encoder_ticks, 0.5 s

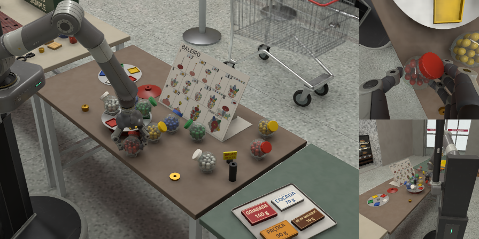R joints -10 53 15 107 -38 26 -2, 533 197 57, 2 2 -100, 72 69 3, 71, tips 0 -49 175, 30 39 178, 0 45 178, -30 34 178. Torso joints 891. Base. Camera 1481 -1408 1493, -33 75 -58, 92 40 -1
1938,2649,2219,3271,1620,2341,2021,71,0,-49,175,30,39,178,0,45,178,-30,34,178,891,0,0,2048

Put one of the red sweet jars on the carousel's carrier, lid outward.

1962,2599,2252,3310,1600,2365,1949,56,0,-23,171,30,26,176,0,30,176,-30,19,175,891,0,0,2048
